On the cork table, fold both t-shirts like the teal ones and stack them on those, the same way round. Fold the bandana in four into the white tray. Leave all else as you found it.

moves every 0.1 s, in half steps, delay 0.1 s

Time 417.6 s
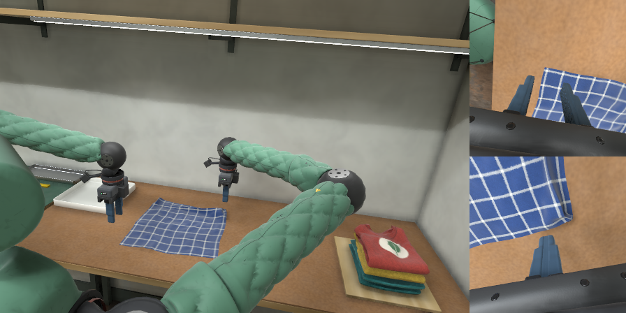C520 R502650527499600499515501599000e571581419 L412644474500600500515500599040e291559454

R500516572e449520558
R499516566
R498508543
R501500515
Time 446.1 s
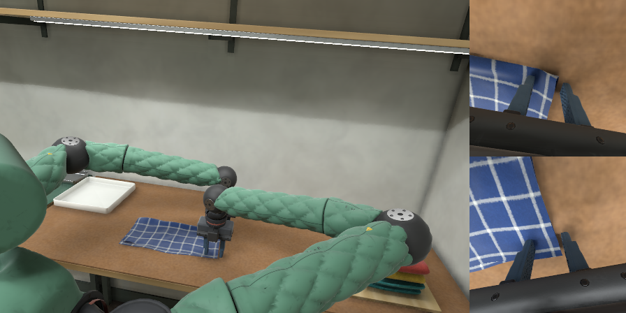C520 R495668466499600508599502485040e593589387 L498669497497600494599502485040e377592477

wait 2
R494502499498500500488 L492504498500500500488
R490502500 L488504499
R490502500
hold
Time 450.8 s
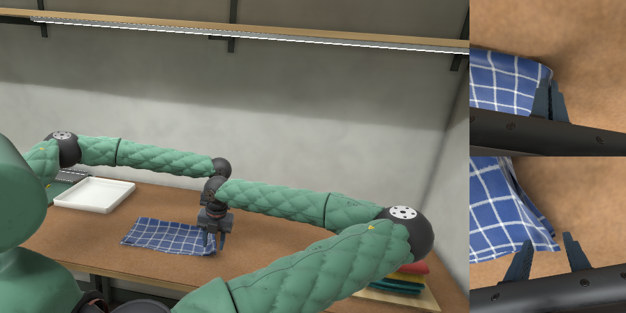C520 R495661467497600508599504485044e593586386 L493661497497600494599502485002e371588477

R502510499
R500512500
R500512502
R500510502
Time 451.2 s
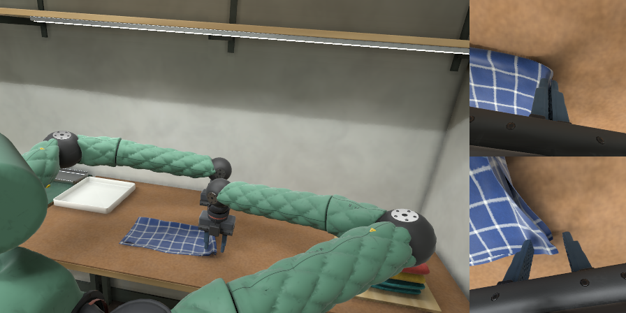C520 R495664467496600508599505485044e594587385 L493661497497600494599502485002e371588477

R500510500
hold
hold
hold
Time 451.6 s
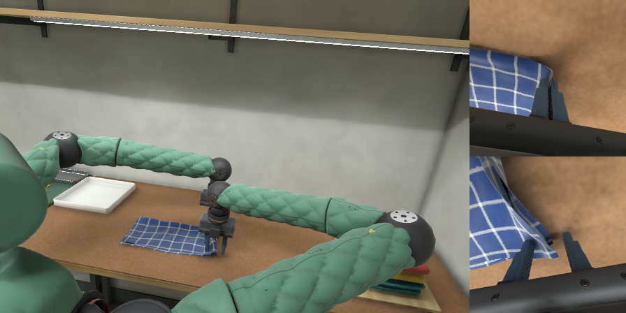C520 R496666467496600508599505485044e594589385 L493661497497600494599502485002e371587477

R498502500
R498506500
R499506498
R499506498
R499506498
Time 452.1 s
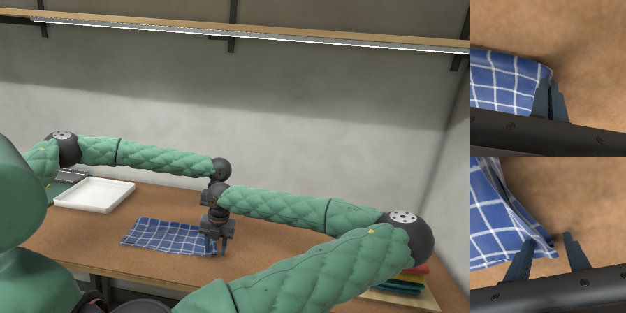C520 R496667467496600508599505485044e594589385 L493661497497600494599502485002e371587477

R498506500
R498504500
hold
hold
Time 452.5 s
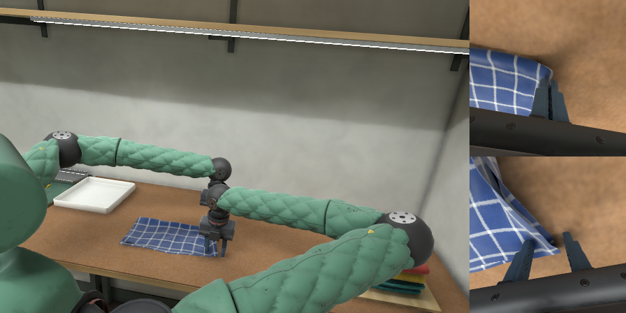C520 R496668467497600508599504485044e594590386 L493661497497600494599502485002e371587477

R492502500500500500486
R485502501
hold
L496496499
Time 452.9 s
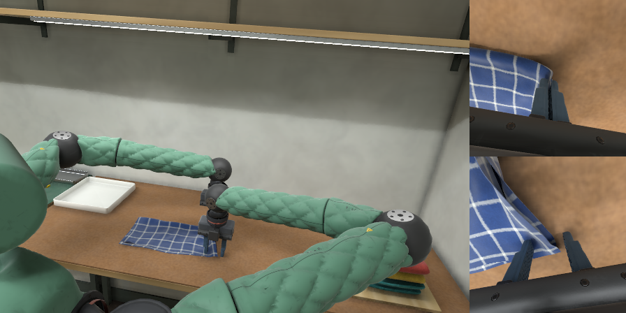C520 R495669467498600507599504484038e593589387 L493661497497600494599502485002e371588477

hold
hold
hold
hold
R492502500500500500490
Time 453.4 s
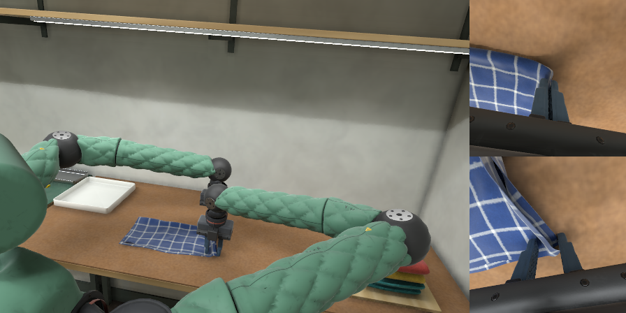C520 R494669468497600507599504485030e593589387 L493661497497600494599502485002e371588477

R485502501500500500490e492496517
R486502499502498500490
R494502499502500500495
R497504497500500500500
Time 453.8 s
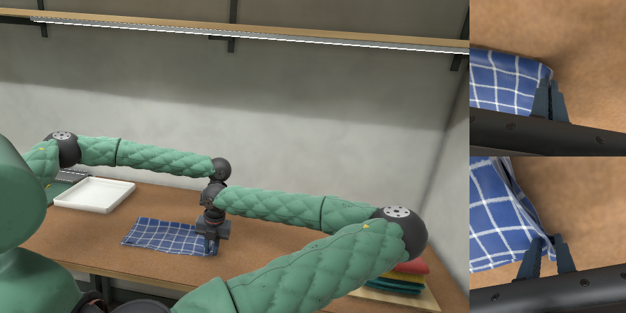C520 R493668468497600508599505485020e592588389 L493661497497600494599502485002e371588477

R497504497500500500494
R499504498500500500492
hold
R500504500500500498508
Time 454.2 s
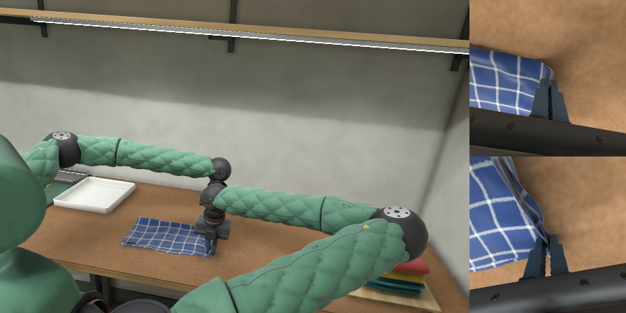C520 R492668468496600508599505485008e592588388 L493661497497600494599502485002e371588477

hold
hold
R492504498500500500484
R488504499
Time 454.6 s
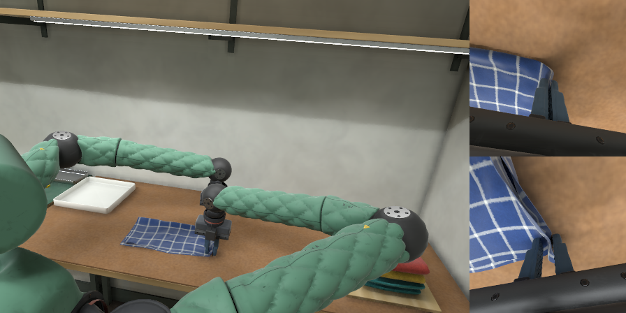C520 R493668468496600508599505485016e592588388 L493661497497600494599502485002e371588477

R490504500
hold
hold
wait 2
R498502500
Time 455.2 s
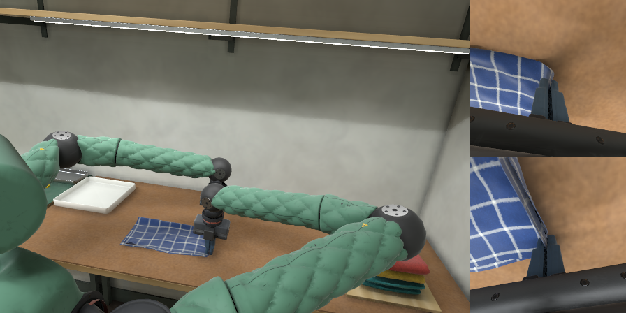C520 R491668468496600508599505485002e592588390 L493661497497600494599502485002e371588477

R496498499
R496494499
R499488498
R497480497500500498500
R495472497499500498500
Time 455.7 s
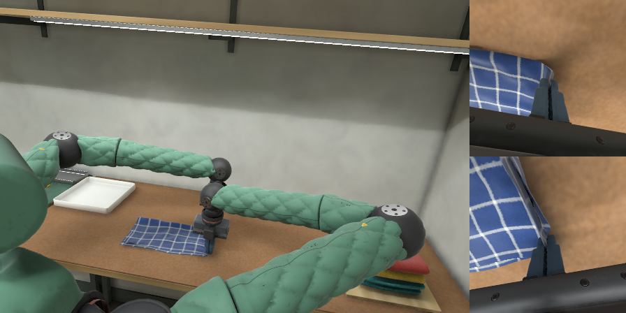C520 R491668468496600508599505485002e592588390 L493661498497600494599502485002e371588477

R492466498499500496500
R492466500499500496500
R494476501e491486510
Le515506499
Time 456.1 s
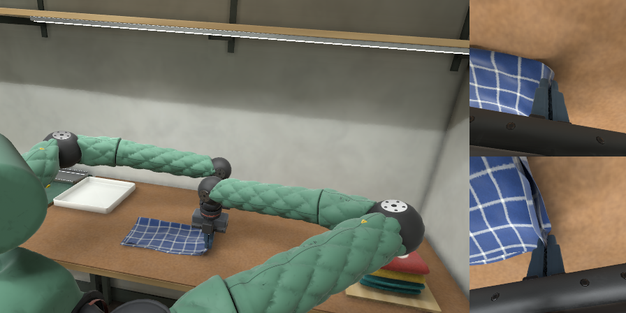C520 R490662468499600507599502485002e591585391 L493661497497600494599502485002e371588477

hold
hold
hold
R477482501499500494500 L477470501499500496500
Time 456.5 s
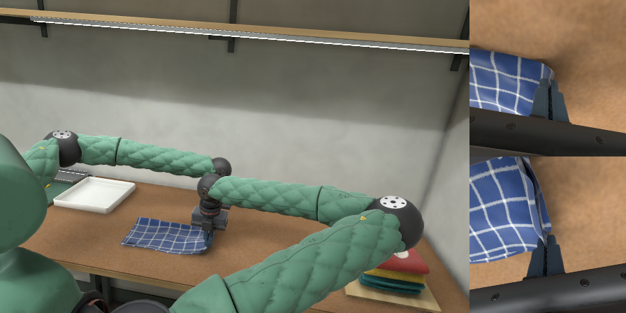C520 R490661468499600507599502485002e590583391 L493661497497600494599502485002e371587477

R458466503498500489500 L458442503498500489500
R454460504499500487500 L450436505497498487500e439490504
R463462501498500489500 L458450503498498489500e454492502
R467466500498502489500 L465458500498500489500e458500503
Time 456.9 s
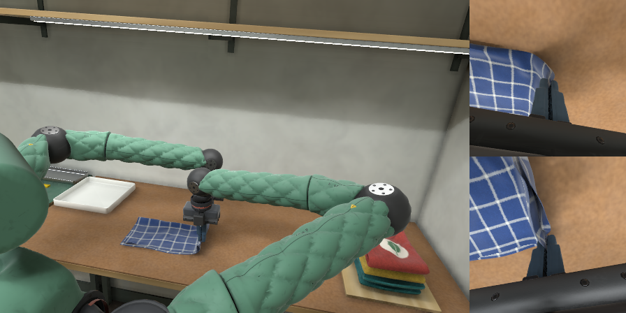C520 R484656469505600506599496485002e585578398 L486653498503600493599496485002e361584478

R467470500498502489500 L465464502498500489500e452508503
R462470503499500487500 L458466504497500487500e446512504
R458470503497500485500 L454466505497500487500e444510501
R456474502497500485500 L452470503497500485500
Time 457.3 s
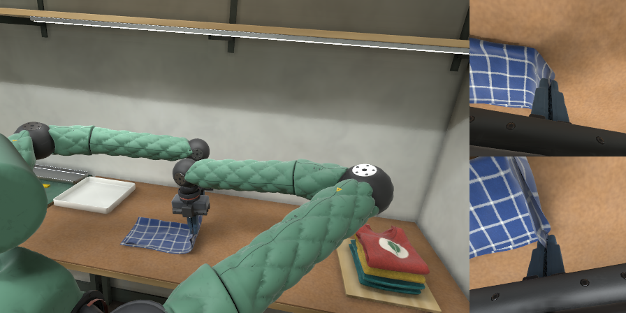C520 R477650470513599505598488484002e577570406 L479645499511599492598488485002e349582478

R456478502497500485500 L452472503497500485500
R456480502498500483500 L452478503497500485500
R456484502498502483500e434468552 L452480503497500485500e437524497
R454488504498502483500 L450484505498498483500e433526495
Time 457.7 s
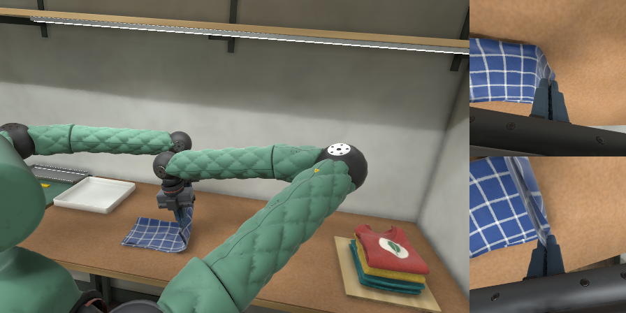C520 R468645471524597503596477485002e565563416 L469640500522597490596477486002e334584477

R452488503498500483500 L448488504498498483500e432534494
R452492503498500483500 L448494504498500483500e430538492
R454496502498500483500 L450496505496500483500e434540491
R454500502498500483500 L450500505496500483500e435544489
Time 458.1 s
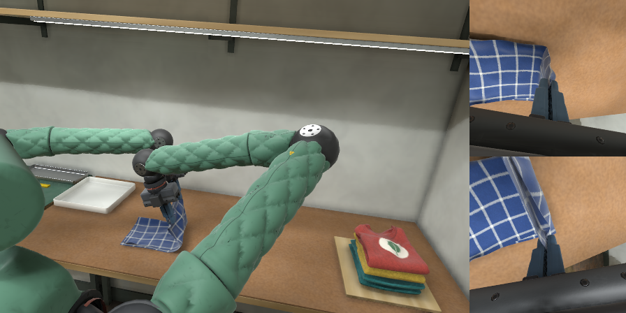C520 R458643472536593501592465484002e551555426 L458638502533594488593465487002e318589475

R454502502497502485500 L450504505498500483500e437544487
R454506502497502485500 L450508505498500483500
R456508502497500485500 L454510505497498485500
R458512503497500485500 L454518504497498485500
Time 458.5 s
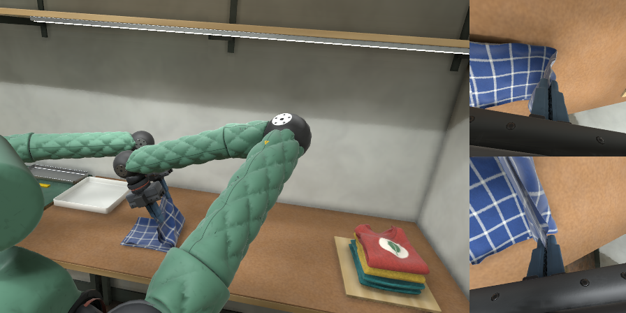C520 R449644473546589499588454485002e535552435 L448639503545588486588454488002e304596472

R463516501499500485500 L456518504499500485500
R463518501499500487500 L458524504499500487500e455544483
R465520500499500487500 L462526503498500489500e462542485
R469522501498502489500 L467528502498500489500e463542483
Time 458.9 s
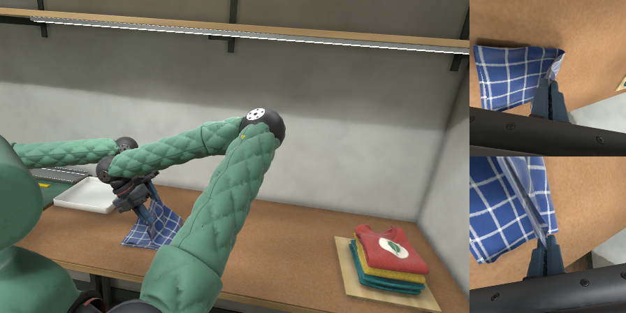C520 R440648474555583498582445485002e521552442 L438644504553583485583445489002e291605467

R471526501498500491500e446520530 L467532502498500489500
R473528500498500491500 L469536503498500491500
R475524500500500492500 L472532504499500494500
R478534499499500494500 L475542500499498494500
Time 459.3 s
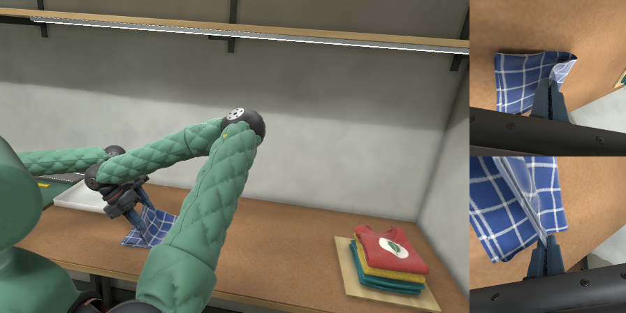C520 R433653475561579497578439486002e509553448 L431650505559579484578439490002e283611463

R482532500499500496500 L479540501
R484532500 L482540500499500496500
R488530499 L485538501
R494520499 L492524500
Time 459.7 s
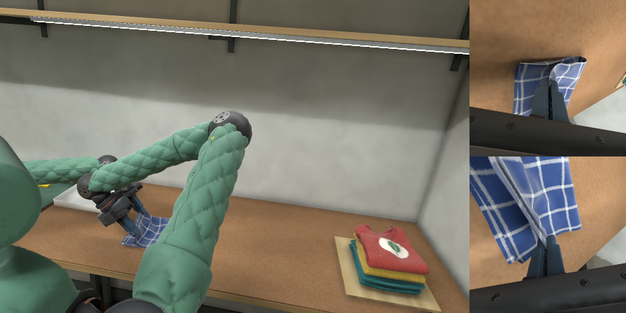C520 R429661475564577497576436486002e502558452 L426660506562577484576436491002e278618460

R499504498
hold
hold
hold
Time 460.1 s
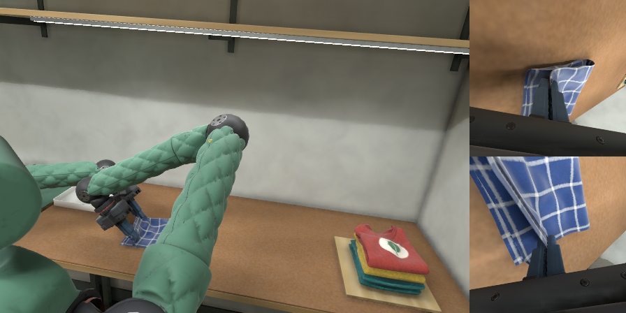C520 R428663475564577497576436486002e501560454 L425663506563576484576436491002e277621459

hold
R500498498500500500522 L500498500502500500522
L500496500501500502500
R501496496
R500496498501500502500 L500496498
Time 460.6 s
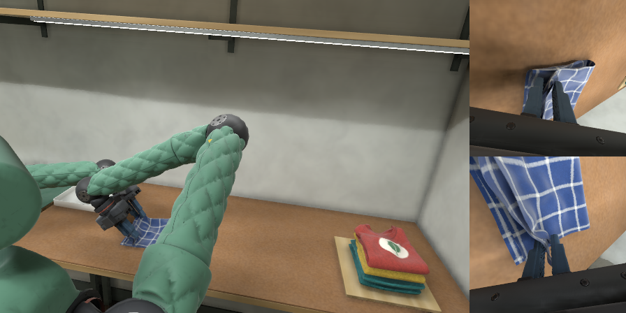C520 R427663475564577497576436486021e501560454 L424663506562577484576436490024e277620460

R500496498
R499496498 L499496498501500502500
R490498500501500506500 L494496499501500506500
R484498500501500513500 L490496500502500511500
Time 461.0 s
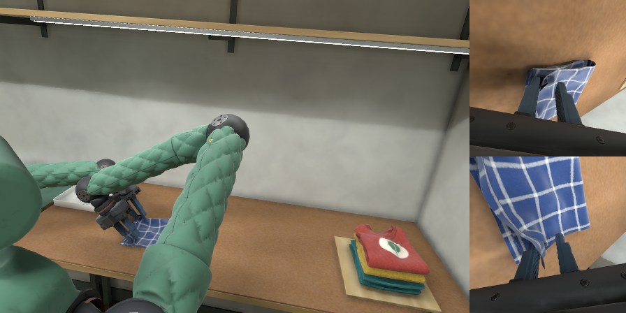C520 R427663475563578497577437486024e501560453 L424663506561578484577437490024e277620460

R481500502503500515500 L490498500502500511500e509486506
R480500499503500515500 L490496500502500511500e509486506
R480500499503500515500 L488496499502500511500e509486506
R479500501501500515500e505518505 L488498499503500513500
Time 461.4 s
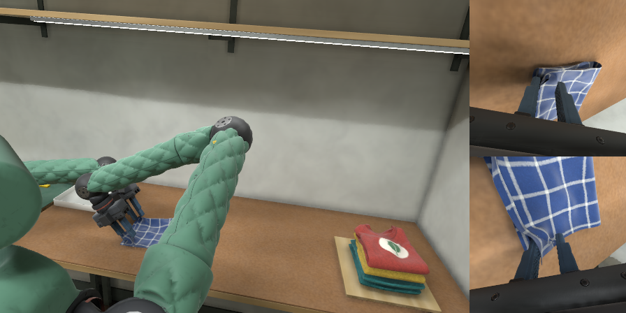C520 R422664476555584498583446485024e503561454 L421663506555582485582443490024e278616460

R477498501503500515500e503514505 L485496501503500515500
R475498500503500515500e504518507 L484496500503502515500
R473498502502498517500e506522508 L482494500503502515500
R473498502502498517500 L484496500503500515500
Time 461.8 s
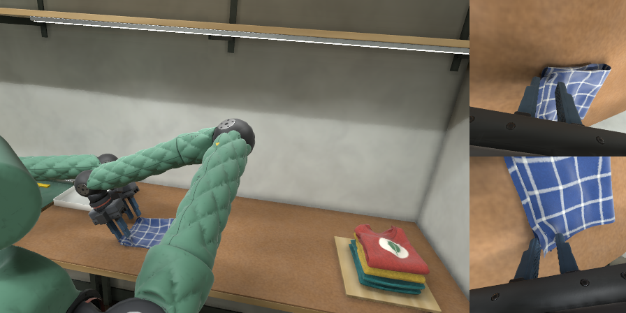C520 R417664476545589500588455485024e505563454 L418663507546587486587452488024e278611460

R473498502503500515500 L483496502502500517500
R473496502503500515500 L485492503502500517500
R484482500502500517500 L492482500502500517500
R494468499502500517500 L499470498504502519500
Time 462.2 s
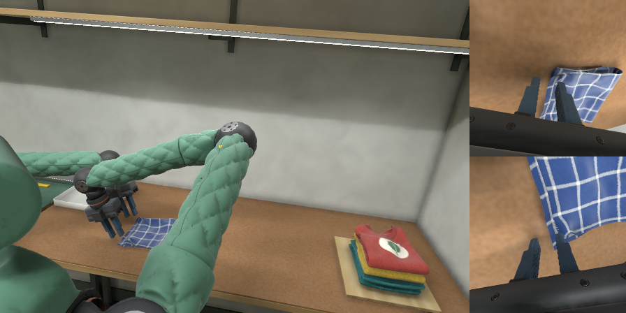C520 R411663477535594501593466484024e507565454 L414662508536592488592463488024e280607461

R502460499503500515500 L503464497504502519500
R500458498503498515500 L503462497504500519500
R500460498502498517500e534500487 L500464498504500519500
R499462498503500515500 L500464498502500519500
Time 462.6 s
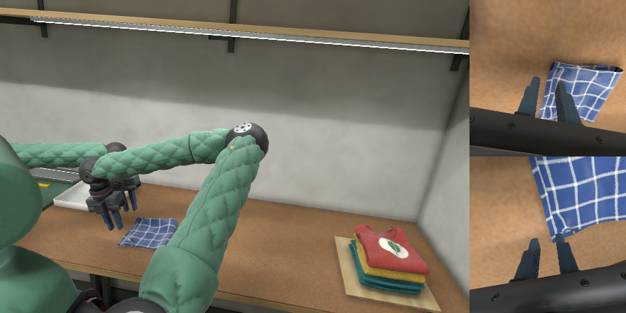C520 R411656477524597503596477485024e514564451 L414655507523597490596476486024e285599463

R500474498502500511500 L500476498501500513500
R500488498501500504500
hold
hold
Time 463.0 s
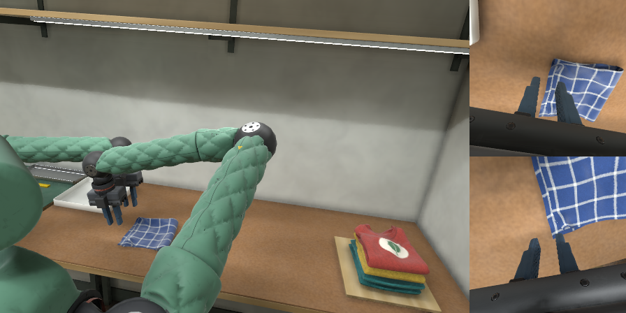C520 R411652477518598504597483485024e519563449 L414652507516598491598483486024e289594465

hold
hold
R503496497 L505496497
R505498497 L505496497
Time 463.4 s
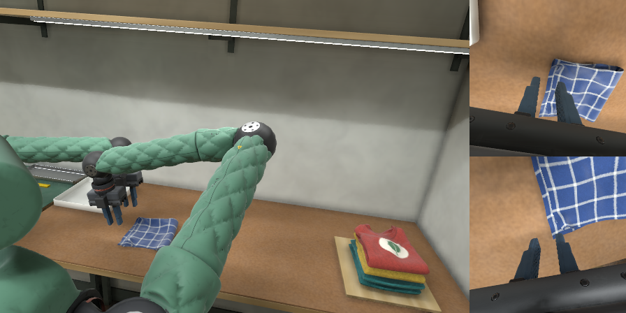C520 R411652477518598504597483484024e519563449 L414652507516598491597483486024e289594465

R505498497
hold
hold
R532498493501500504518 L534500494501500504518e541498520
